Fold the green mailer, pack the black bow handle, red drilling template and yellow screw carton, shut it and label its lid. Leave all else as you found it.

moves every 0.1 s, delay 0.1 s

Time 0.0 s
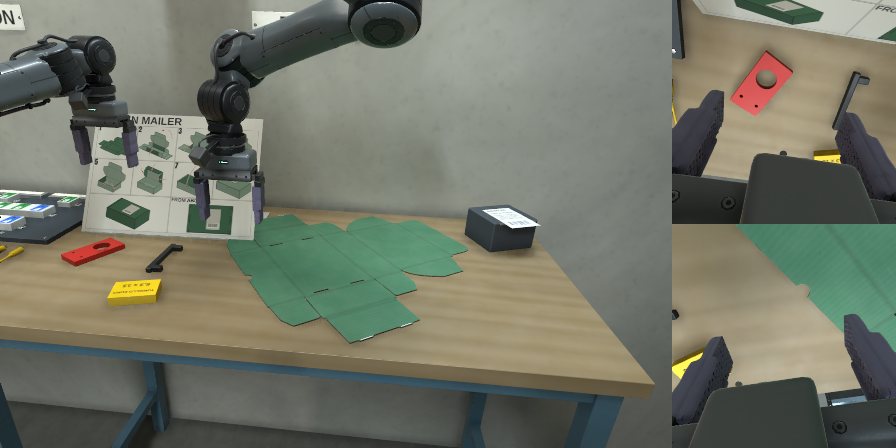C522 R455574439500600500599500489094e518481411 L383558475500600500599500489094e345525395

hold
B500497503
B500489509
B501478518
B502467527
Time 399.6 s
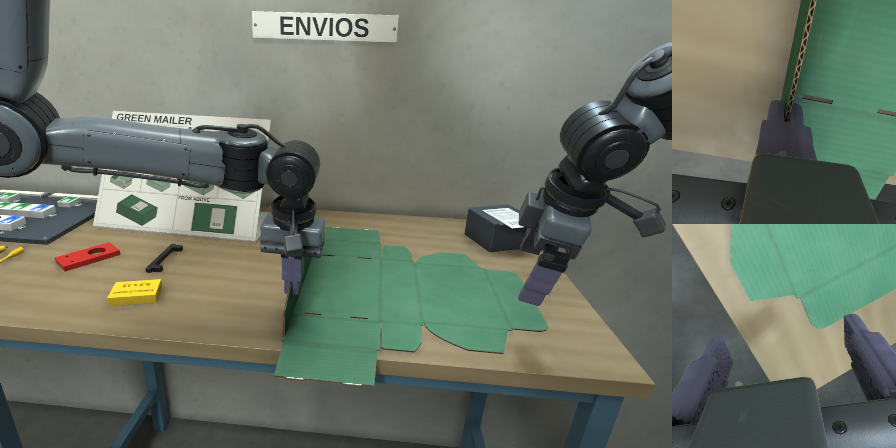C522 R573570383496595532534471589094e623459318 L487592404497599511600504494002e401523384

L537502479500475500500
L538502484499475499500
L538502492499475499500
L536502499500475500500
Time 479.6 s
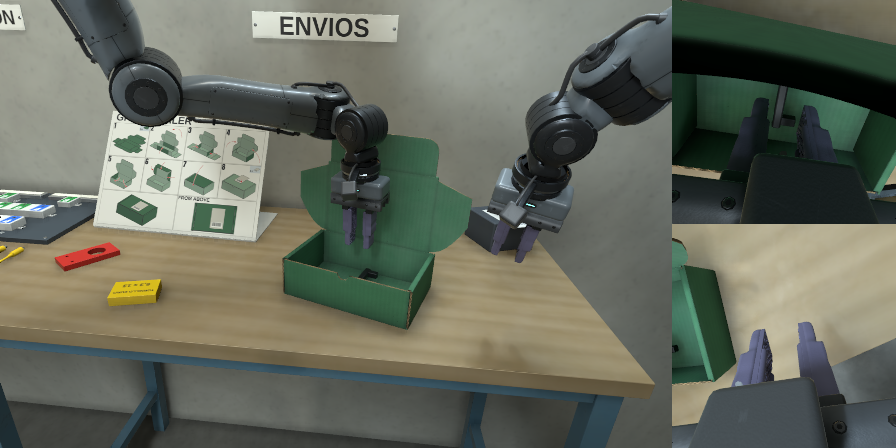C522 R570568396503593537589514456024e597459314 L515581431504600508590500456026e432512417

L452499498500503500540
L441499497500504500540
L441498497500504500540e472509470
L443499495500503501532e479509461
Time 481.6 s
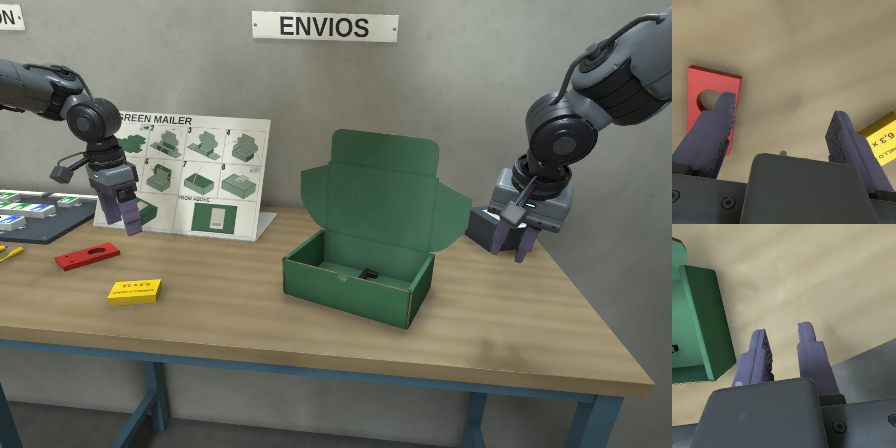C522 R570568396503593537589514456024e597459314 L393585452506600506575500434076e353499385

L451512483500503500500
L469523491
L487531499500500501500
L498522502
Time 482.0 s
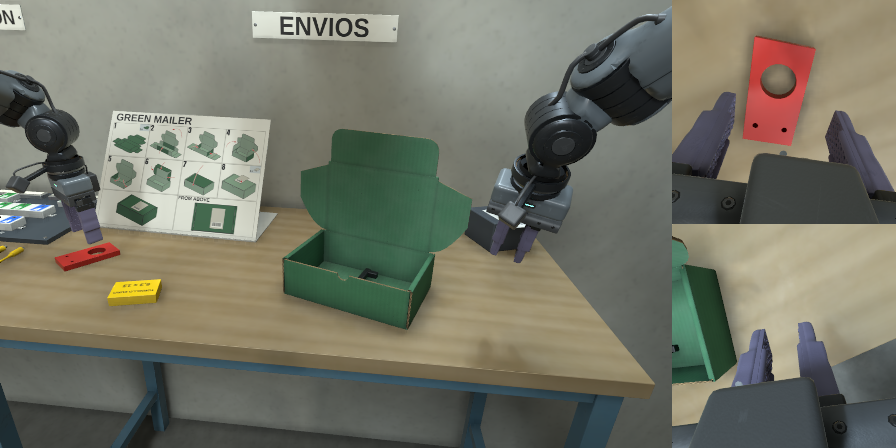C522 R570568396503593537589514456024e597459314 L375593454507600506573499431076e346492385

L500507501
hold
hold
L500508500
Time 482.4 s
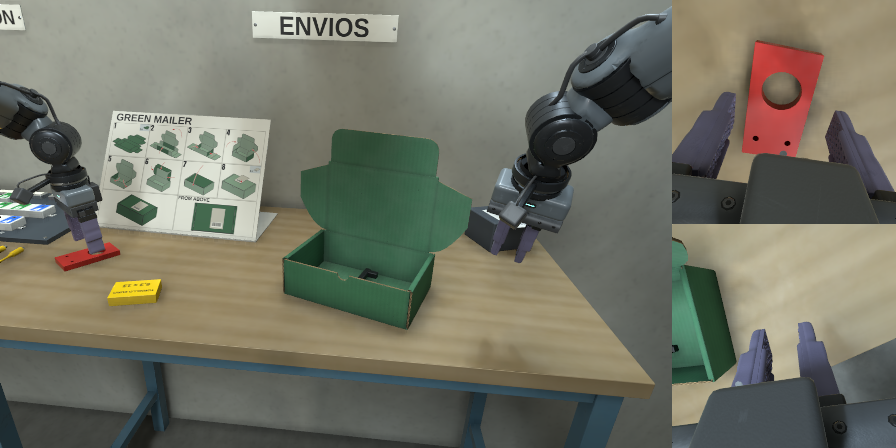C522 R570568396503593537589514456024e597459314 L375597455506600506573500432076e348494386

L498516501500501500500
L499517501
L499514500
L499508500
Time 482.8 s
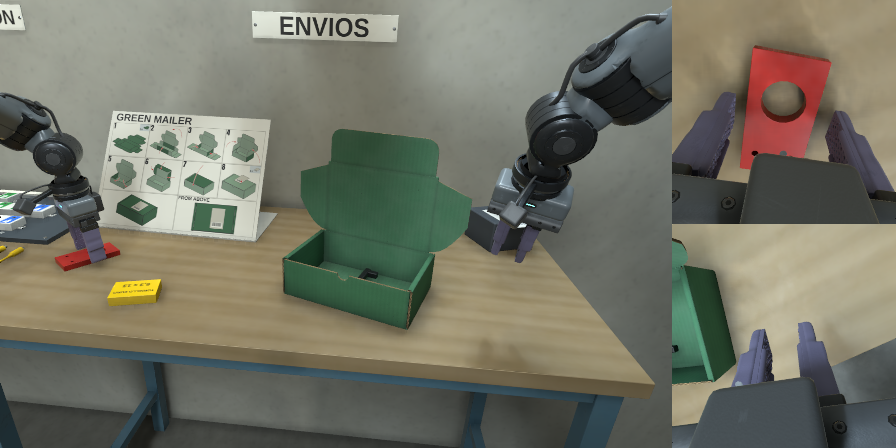C522 R570568396503593537589514456024e597459314 L374603455506600506572500431076e350496388

hold
L500500500
hold
hold
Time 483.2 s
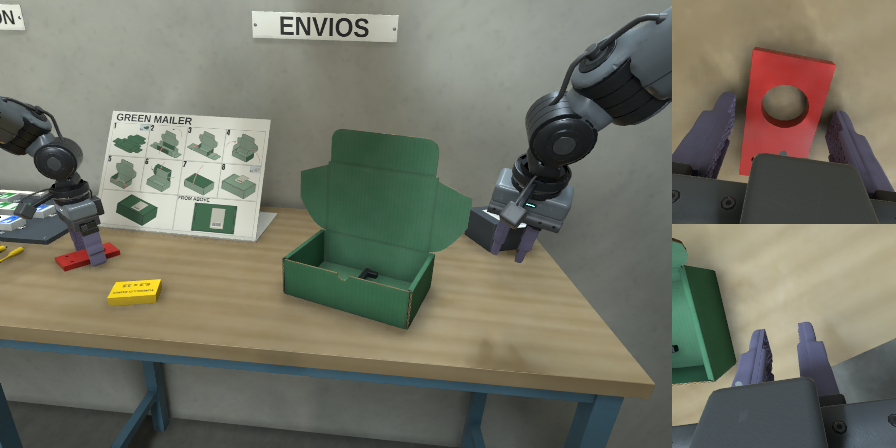C522 R570568396503593537589514456024e597459314 L374604455506600506572500431076e350497388

hold
L500500500500500500460
L500500500500500500460
L500500500500500500460
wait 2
L500500500500500500460
L500500500500500500490
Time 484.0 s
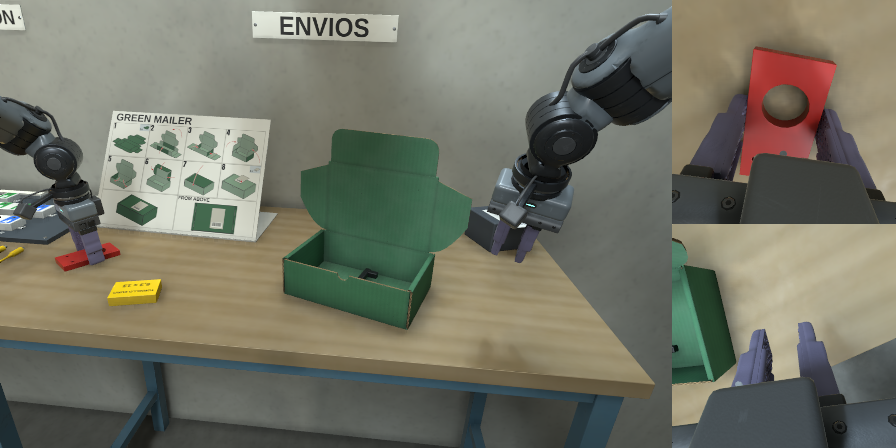C522 R570568396503593537589514456024e597459314 L374604455506600506572500431055e350497388

L500500500500500500490
L500500500500500500490
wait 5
L500474500
L503448501
L515446505e495490489
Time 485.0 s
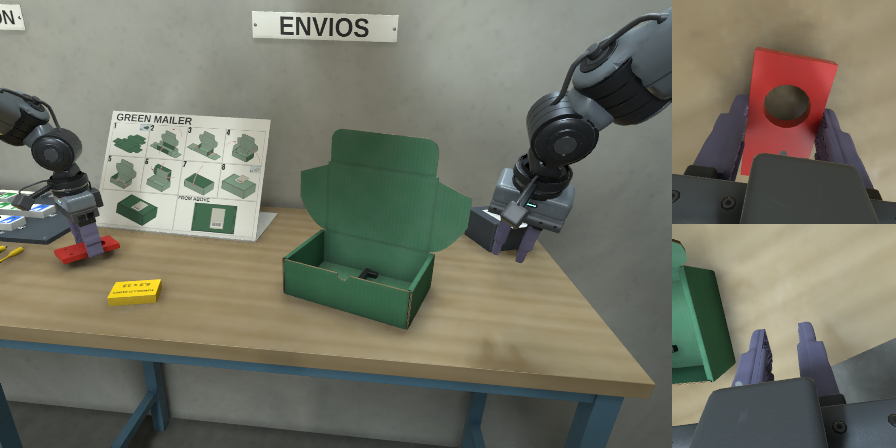C522 R570568396503593537589514456024e597459314 L375596455506600507572500431055e349495387

L532457510499499499500
L547475514499497499500
L554490517500496500500
L558498518500496500500
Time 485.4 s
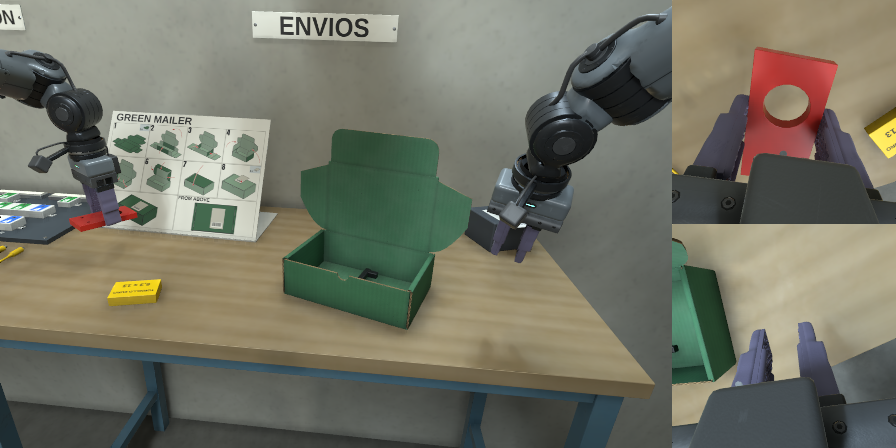C522 R570568396503593537589514456024e597459314 L391581453506600506574500433055e348494385

L559500518500496500500
L558501518500496500500e530527520
L559501518500496499500
L559500518500496499500
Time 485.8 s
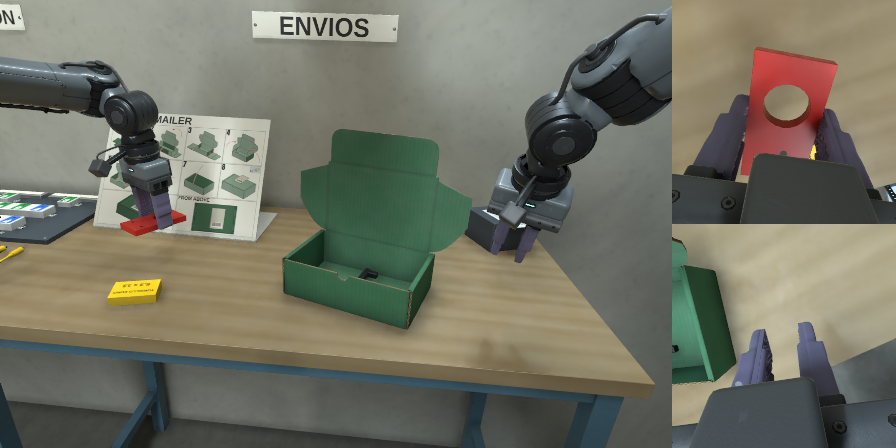C522 R570568396503593537589514456024e597459314 L418581449505600507579500438055e361505388

L557500518500496500500
L558500518500496500500e543519519
L558500518500496500500e544515515
L559500518500496500500e532510518
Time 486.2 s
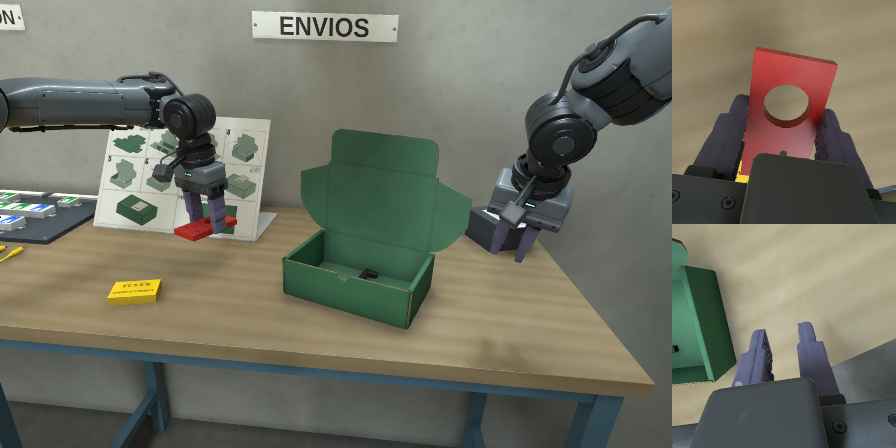C522 R570568396503593537589514456024e597459314 L445581445505600507582500443055e381515389

L558500518500496500500e520507525
L556500518500496500500e516505531
L557500517500495499500e517504534
L558500517500495499500e520502536
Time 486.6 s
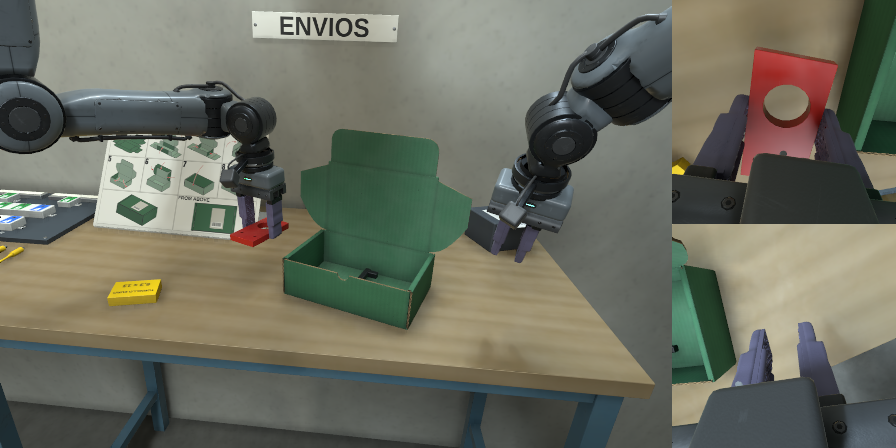C522 R570568396503593537589514456024e597459314 L472581441504600507586500449055e397519394

L558500518500496499500e523500537
L558500518500496499500
L554500517500496500500
L533500510
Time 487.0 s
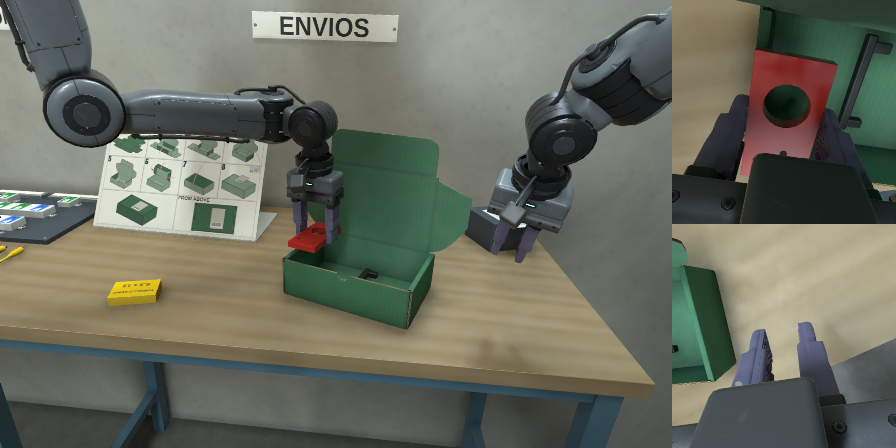C522 R570568396503593537589514456024e597459314 L498582437504600507589500455055e414518405

L510499503
hold
hold
L500517501500501500500
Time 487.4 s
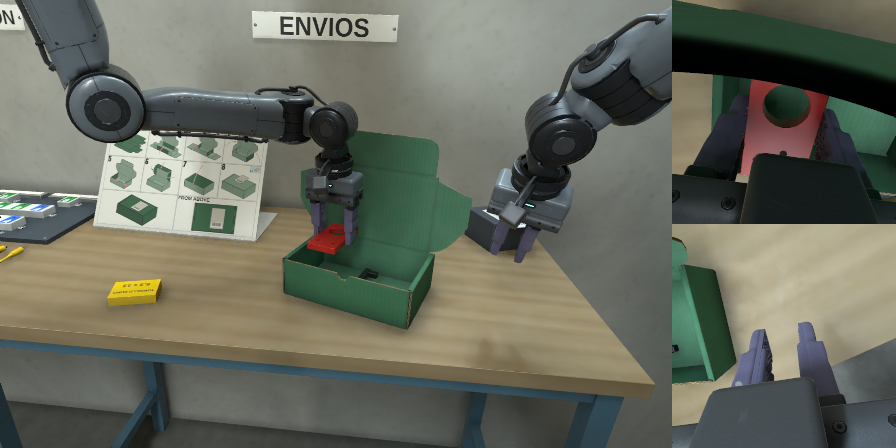C522 R570568396503593537589514456024e597459314 L504581436504600507590500456055e420517408

L500533501500502500500
L498537501
L499535500
L499530500
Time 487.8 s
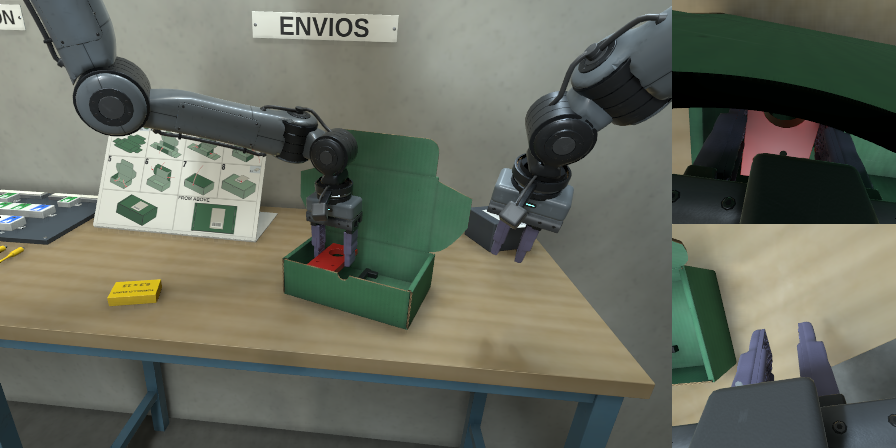C522 R570568396503593537589514456024e597459314 L504595436503600507589500454055e420516414

L500524500
L500513500
hold
L500500500
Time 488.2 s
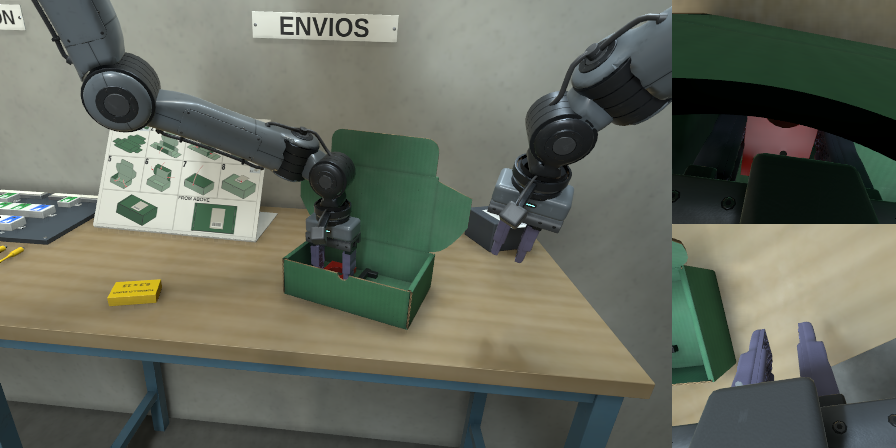C522 R570568396503593537589514456024e597459314 L504604436504600508589500454055e422514417

hold
L500500500500500500510
hold
hold
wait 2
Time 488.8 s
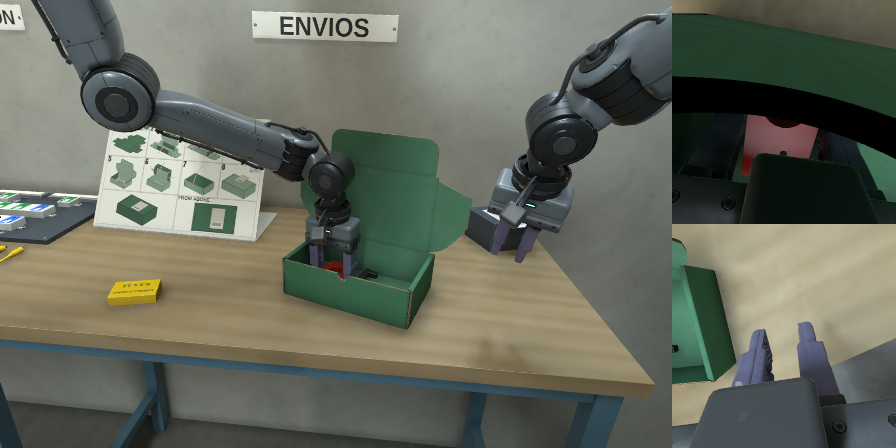C522 R570568396503593537589514456024e597459314 L504604437504600508589500454065e422514417

hold
L501497500
L501481500
L500463500
L500453500
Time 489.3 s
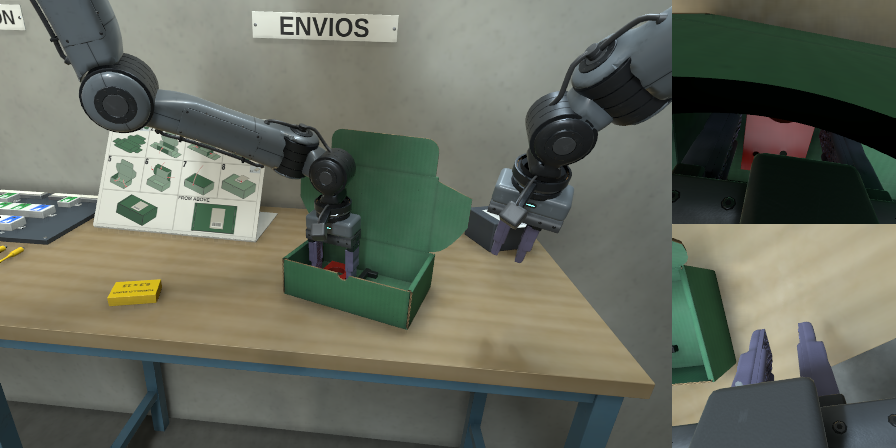C522 R570568396503593537589514456024e597459314 L504600436504600508589500454065e421515416

L500452500
L499470500
L499490500
L499499500
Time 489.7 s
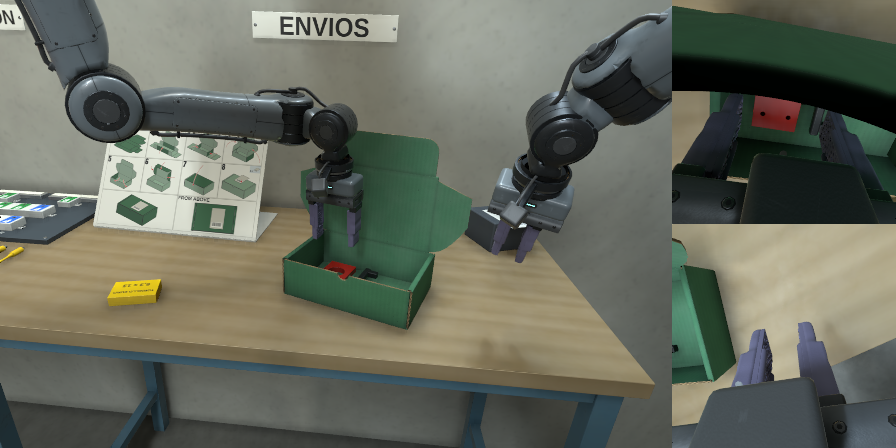C522 R570568396503593537589514456024e597459314 L504582436504600507589499454065e420517408

hold
hold
hold
B499498495
B498494481
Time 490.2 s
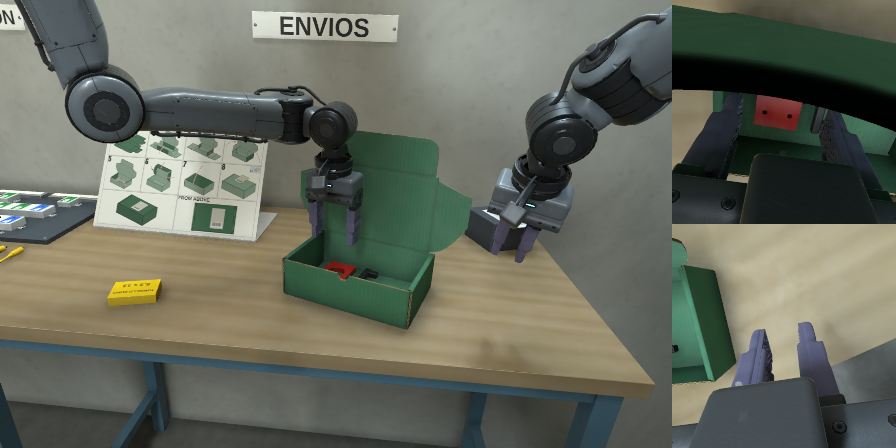C522 R570568396503593537589514456024e597459314 L504582436504600507589500454065e420517408

B496488464
B494484451
B493483448
B494486456
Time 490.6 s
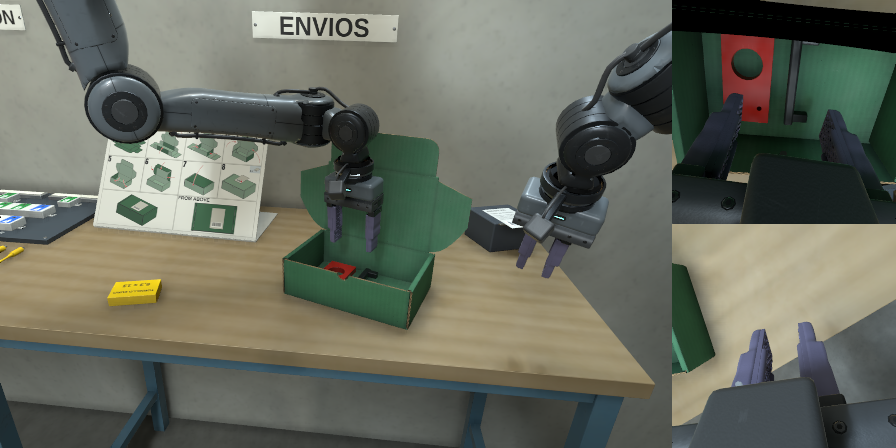C522 R577568381507593536584514448024e596459297 L515582428505600507584500446065e429517408

B496491472
B499497489
hold
hold
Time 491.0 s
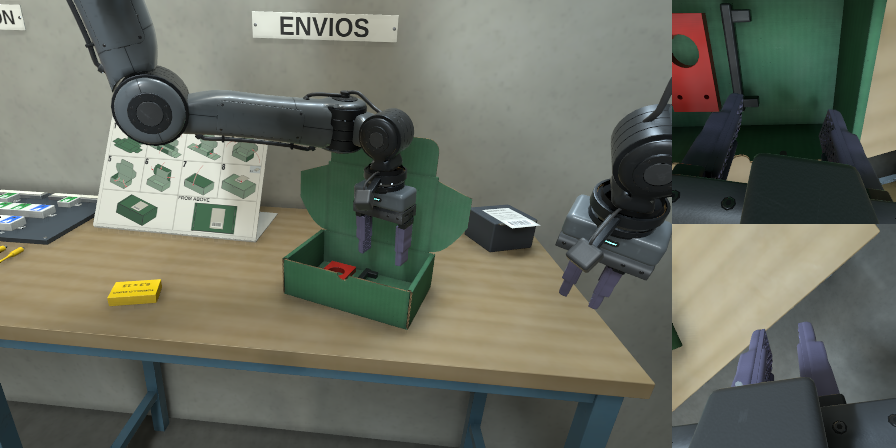C522 R582568366510593535579514440024e593459280 L525582418505600507578500438065e437517407

hold
hold
hold
L475499495500504500508
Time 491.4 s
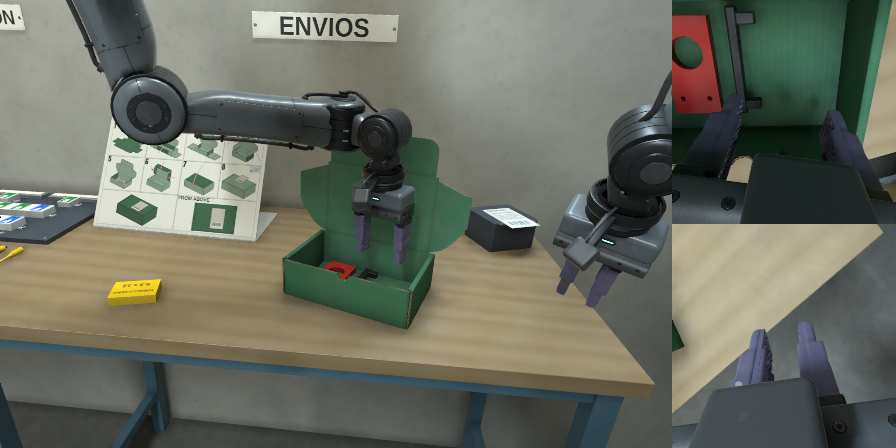C522 R582568367510593535579514440024e593459281 L525582419505600507579500438065e437517407

L450499489500509500500
L440499486500510500500
L442498488500510500500
L443498488500510500500
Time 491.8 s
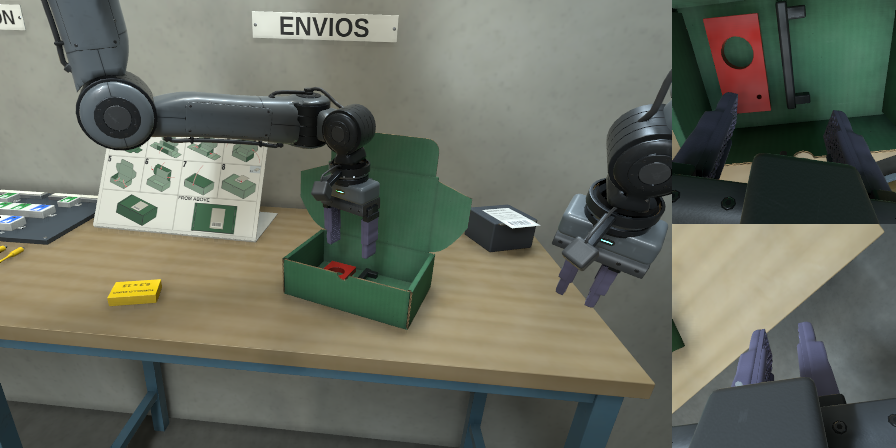C522 R581568367510593535579514440024e593459281 L508581427506600506572500430073e423519403

L443499487500510501500e486499473
L444500484500510501500e490498470
L446500480500510500500e496497462
L452502468500510500500e489493459
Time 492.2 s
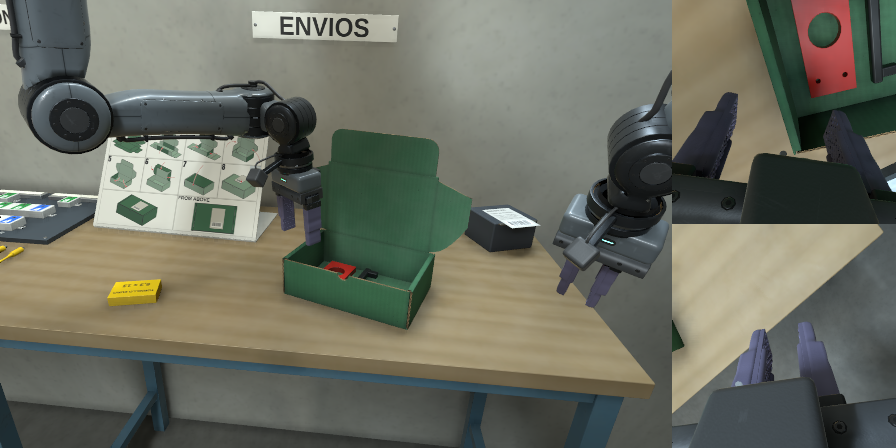C522 R582568367510593535579514440024e593459281 L485580437507600505560500420073e410519395

L459504460500510501500e470487461
L463505456500510501500e452479461
L466505453500510500500e444470461
L468506451500510500500
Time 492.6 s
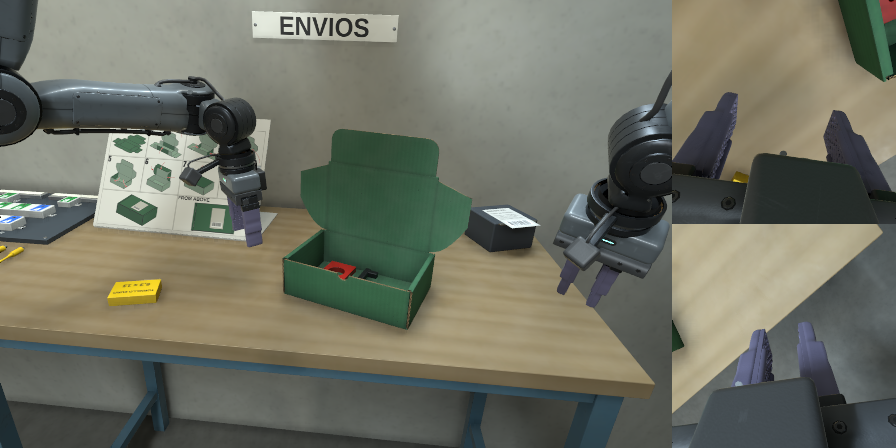C522 R582568367510593535579514440024e593459281 L459582435508600504547500411073e389513388

L468506451500510500500
L468505452500510500500e451450471
L468505452500510500500e458448475
L469509453500509500500
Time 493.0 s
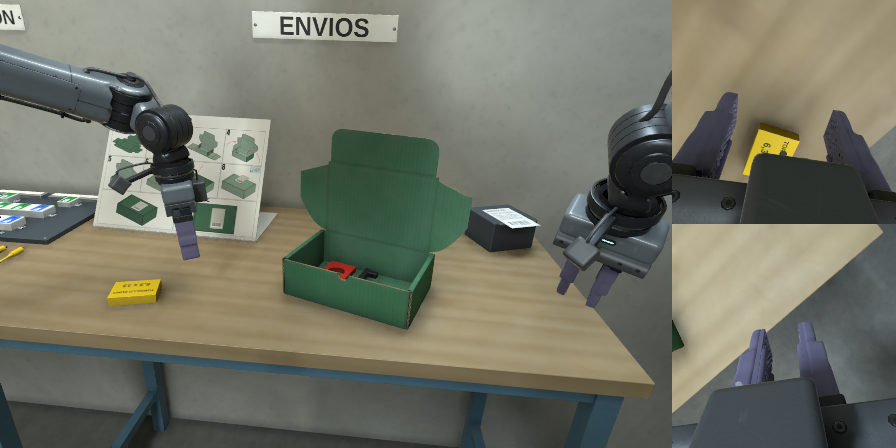C522 R582568367510593535579514440024e593459281 L434584426508600503532500405073e361493389

L472514457500508500500
L483524474500505500500
L494532491
L501522499
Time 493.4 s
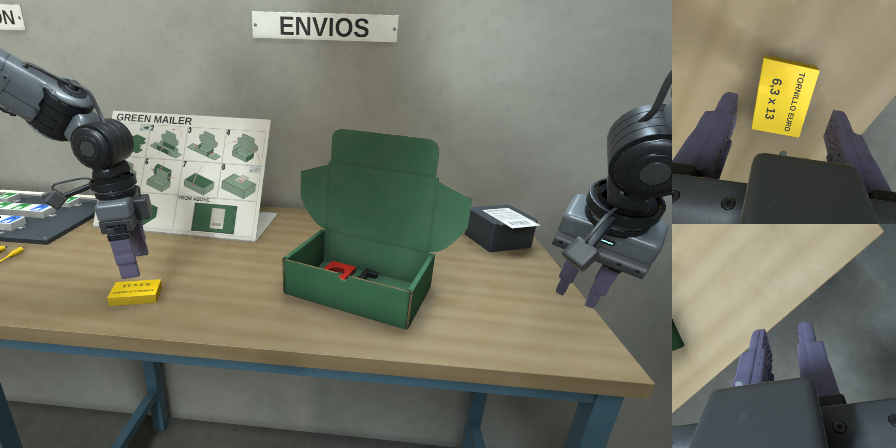C522 R581568367510593535579514440024e593459281 L414591419508600502520500402073e349479389

L501507500500500500500
hold
hold
L500508500500501500500
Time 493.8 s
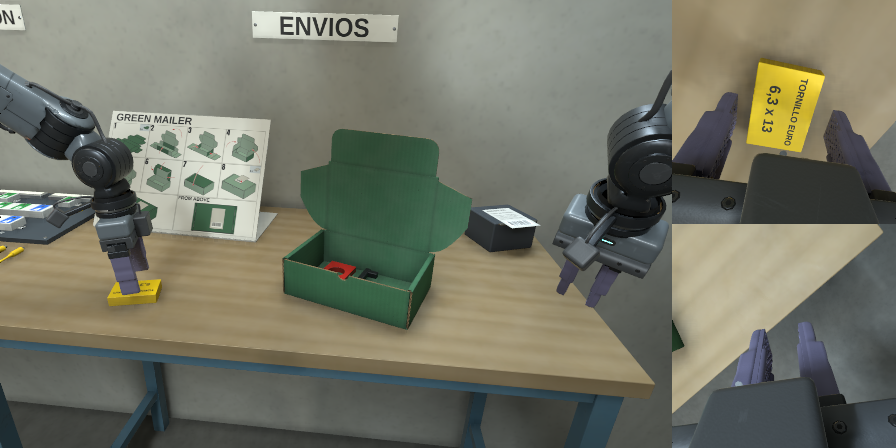C522 R582568367510593535579514440024e593459281 L414597419509600501520500402073e351482389

L499516500
L500517500500502500500
L501514499
L500508500
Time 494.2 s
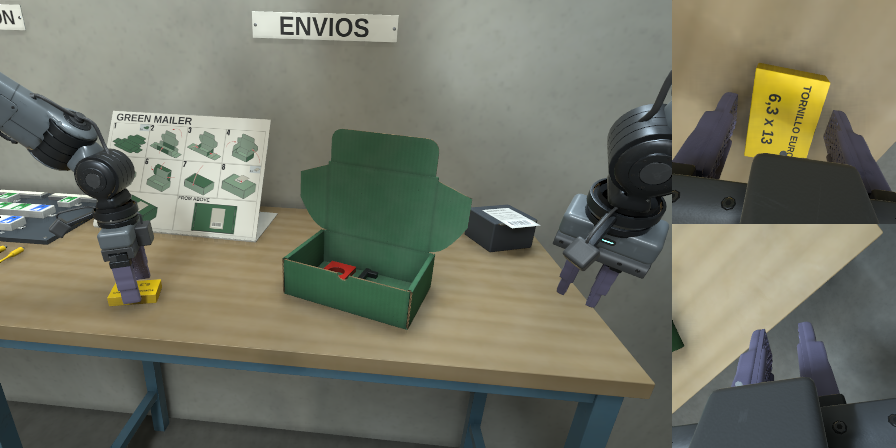C522 R582568367510593535579514440024e593459281 L414602419509600501518500402073e353484389

hold
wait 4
L500500500500500500497
hold
hold
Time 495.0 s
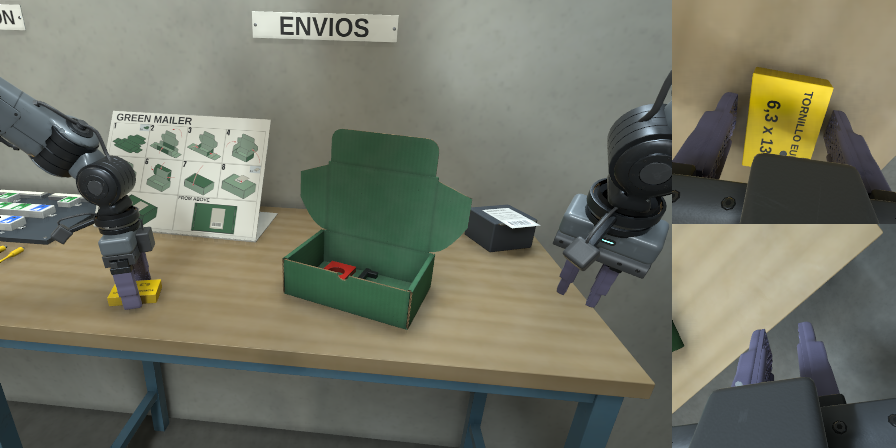C522 R582568367510593535579514440024e593459281 L414604419509600501518500402073e354486389

hold
L500500500500500500497
hold
L500500500500500500497
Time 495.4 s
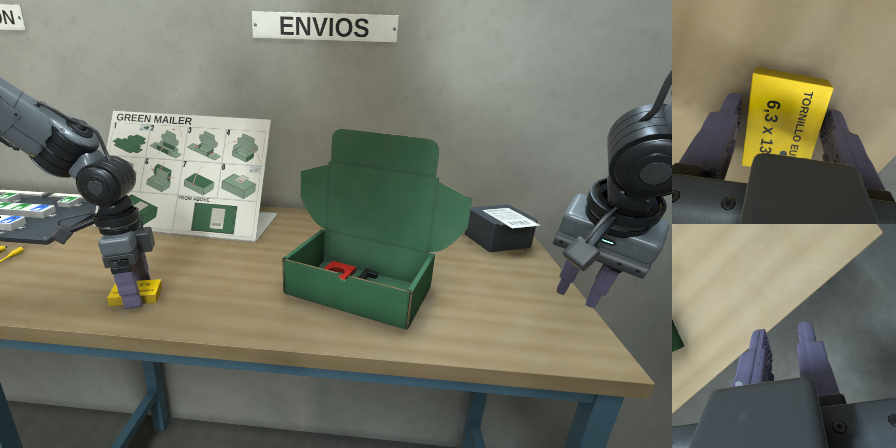C522 R582568367510593535579514440024e593459281 L414604419509600501518500402067e354486389

hold
L500500500500500500497
hold
L500500500500500500497
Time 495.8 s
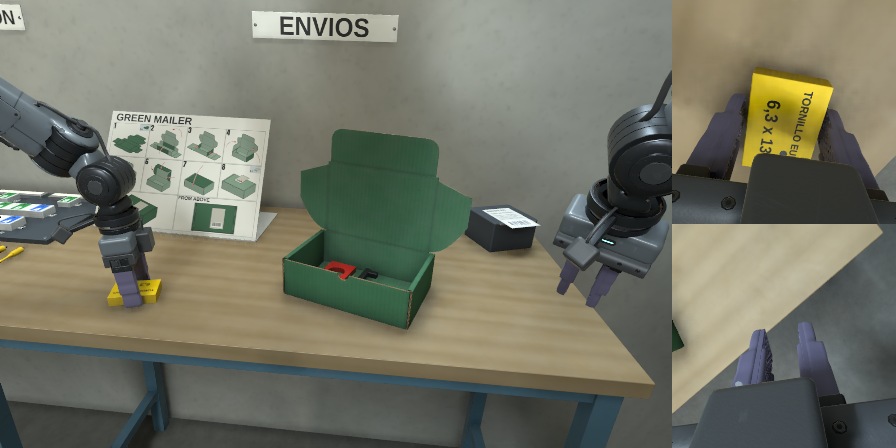C522 R582568367510593535579514440024e593459281 L414604419509600501518500402061e354486389

hold
L500500500500500500497
hold
L500500500500500500497
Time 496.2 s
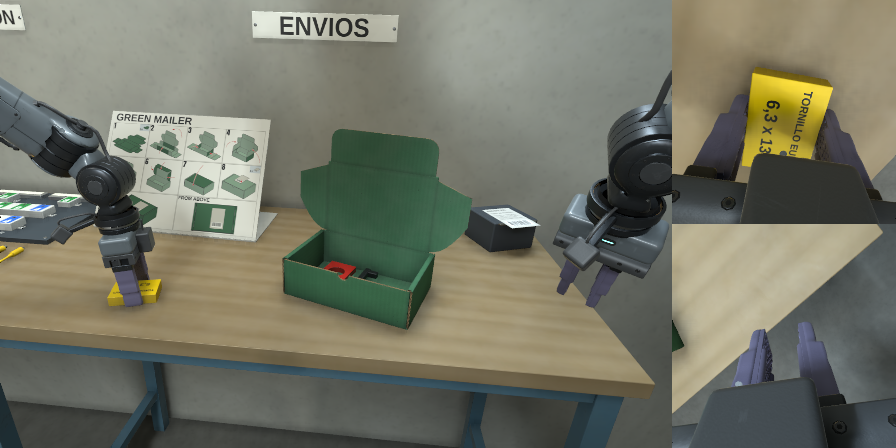C522 R582568367510593535579514440024e593459281 L414604419509600501518500402055e354486389

hold
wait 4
L500474500
L502449502
L512446510500498500500
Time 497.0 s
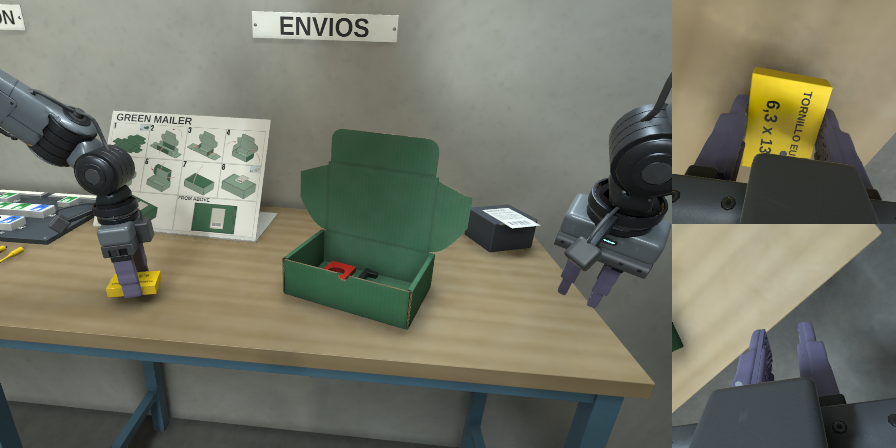C522 R582568367510593535579514440024e593459281 L415596419509600501518500402054e352483389

L526457520500495500500
L538475529500491500500
L544490536500487500500
L548498539500486500500
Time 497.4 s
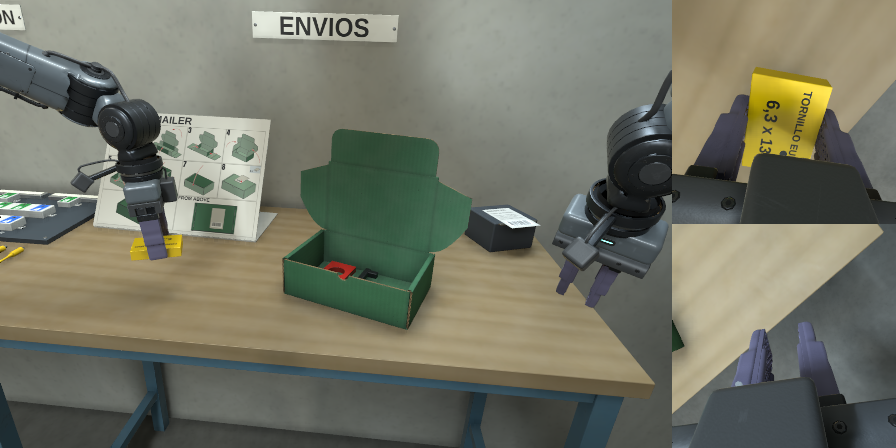C522 R581568367510593535579514440024e593459281 L430581419508600503528500404054e353483389

L548500538500486500500
L548500537500485500500
L548500538500485500500
L547500538500486500500
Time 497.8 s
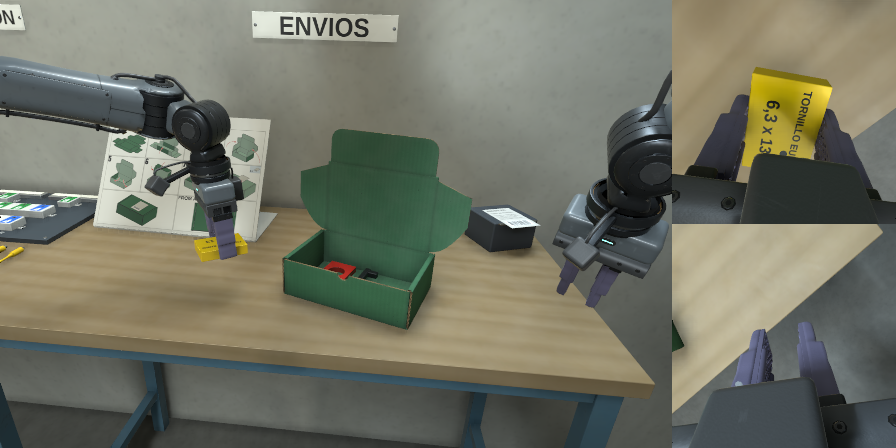C522 R582568367510593535579514440024e593459281 L458581420507600504549500413054e375505384

L547500537500486499500
L547500537500486499500
L547500537500486500500
L547500538501486500500
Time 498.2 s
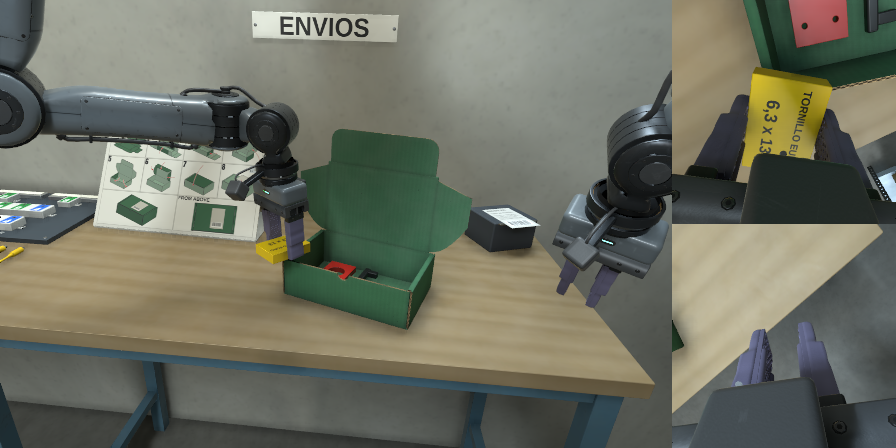C522 R582568367510593535579514440024e593459281 L485581421506600505567500426054e396515388

L546500537501486500500
L546500537500486500500
L547500537500486499500
L548500537500486499500
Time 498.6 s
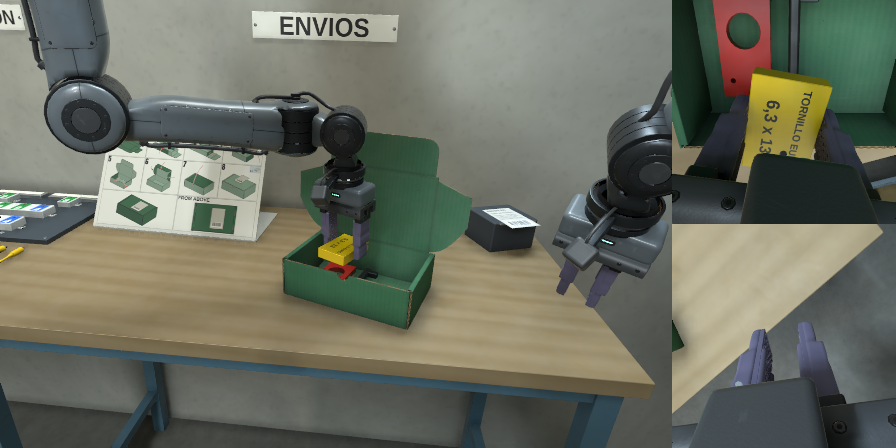C522 R582568367510593535579514440024e593459281 L512581422505600507582500442054e419519399

L544499534500487500500
L527499521501492500500
L508499507
hold
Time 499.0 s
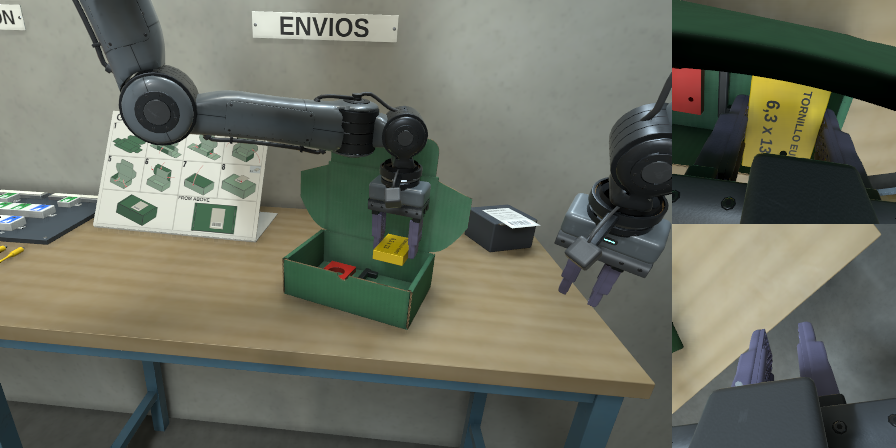C522 R582567367510593535579514440024e593459281 L531581423504600508590500456054e440517404

hold
L502515493
L502531487
L501537489
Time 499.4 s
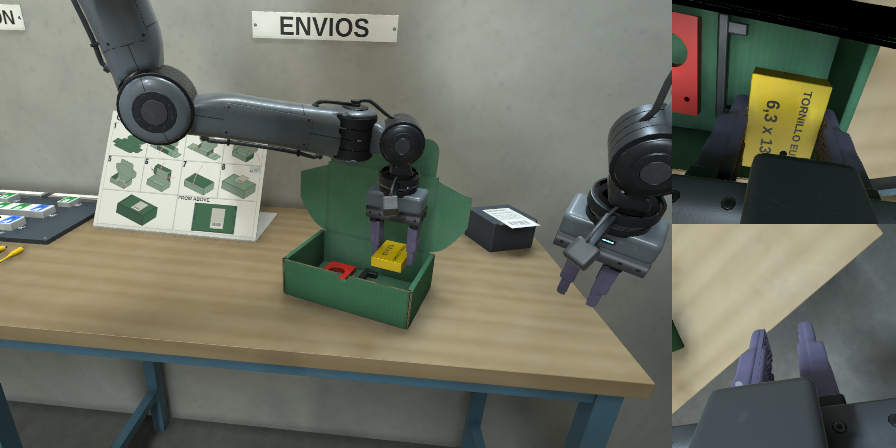C522 R582568367510593535579514440024e593459281 L530586421504600508590500456054e440517405

L500535497
L500531501500499499500
L500525500
L500513500500500500500
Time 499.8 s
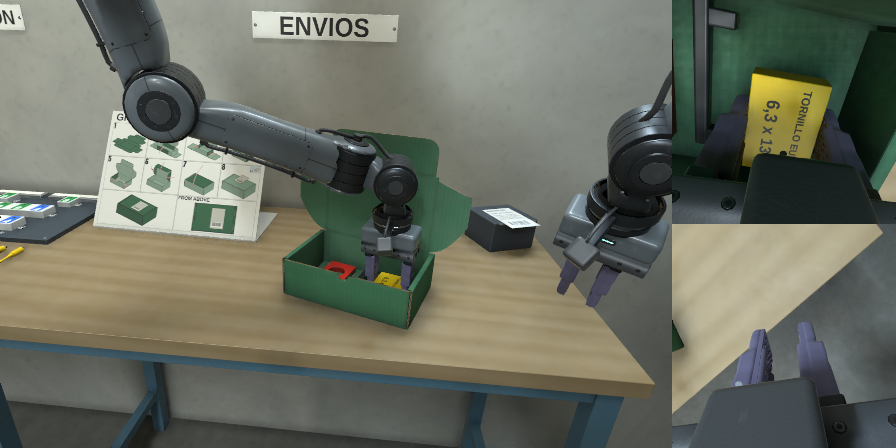C522 R582568367510593535579514440024e593459281 L529601419504600508590500456054e442516406

L500503500
hold
hold
L500500500500500500510
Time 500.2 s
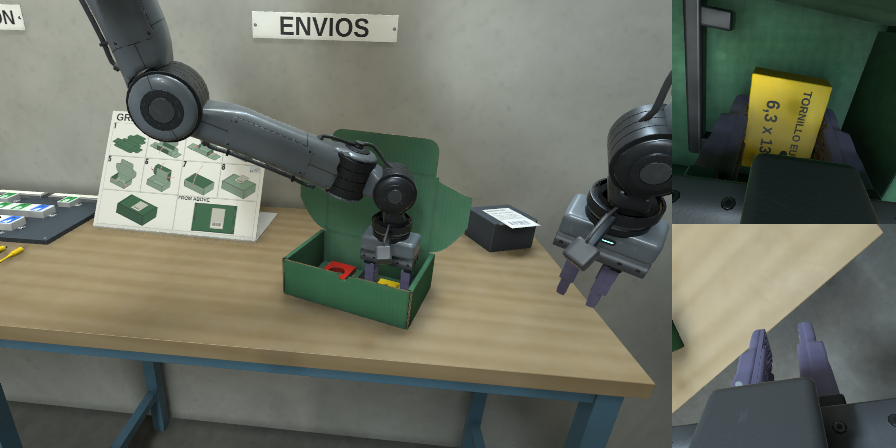C522 R582568367510593535579514440024e593459281 L529603419504600508590500456054e443516406

hold
hold
hold
L500497500
L501481500
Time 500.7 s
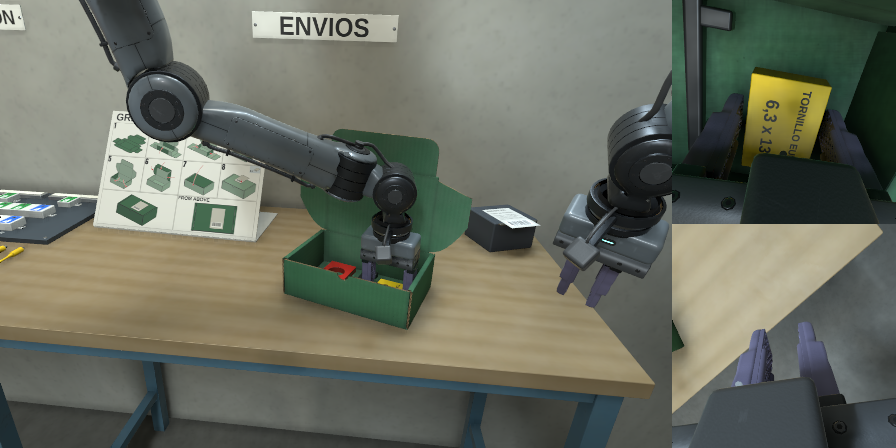C522 R582568367510593535579514440024e593459281 L529603419504600508590500456064e443516406

L500463500
L500452500
L499453500
L499470500
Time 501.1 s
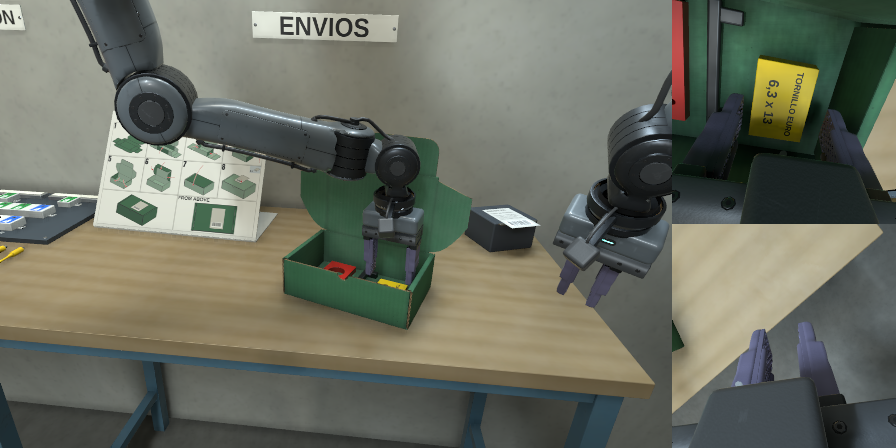C522 R582568367510593535579514440024e593459281 L529589419504600508590500456064e439517404

hold
L500499500
hold
R498499501500498500512 L497499500501500500472
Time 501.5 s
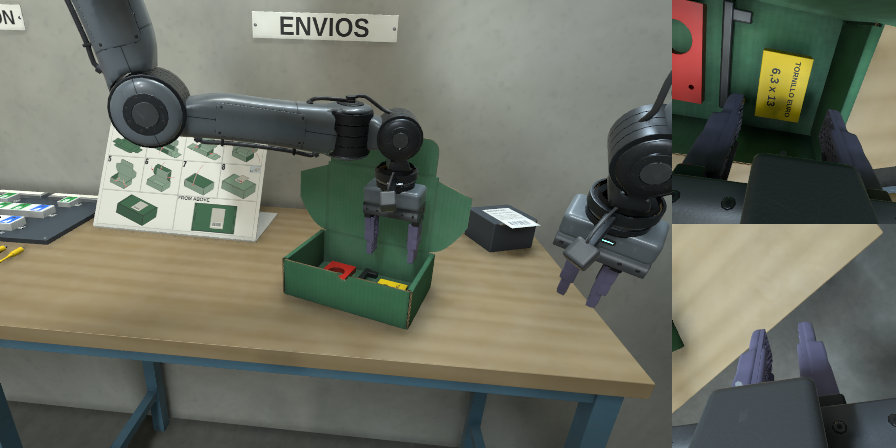C522 R582568367510593535579514440024e593459281 L529581419504600508590500456064e438517403

R489497508503490502500 L482491501508499498500
R478496516505481504500 L466482501515498496500
R472495518506476505500 L457480500519498495500e426495493
R473493519506475505500 L457481500519501495500e418484502
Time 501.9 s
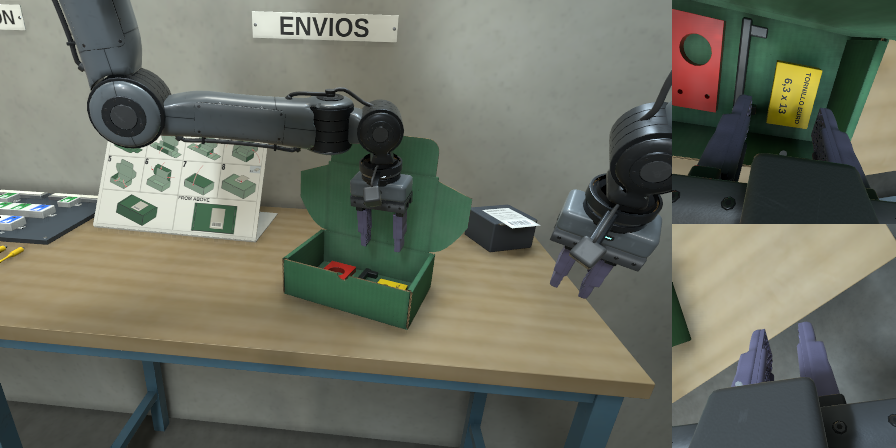C522 R580567372504591541587517454024e593460282 L523577424513598516590495457044e426518408

R475493519506476504500 L460488499515512496500
R474494518506476504500 L464495498511522498500
R474494516506476505500 L466498497510526499500
R475494516506476505500 L466498498512527498500
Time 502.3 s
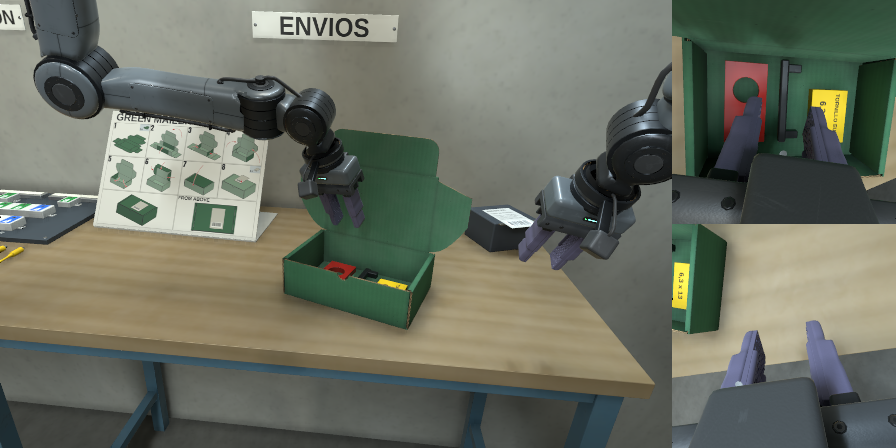C522 R575564386487586550598520492036e594465288 L509571434535590526580486441036e400510426

R475494517506476504500 L464497497513527497500
R474494517506477504500 L464495496513527497500
R475494516506477505500 L465493495513527497500
R476494516506476505500 L464490496512528497500
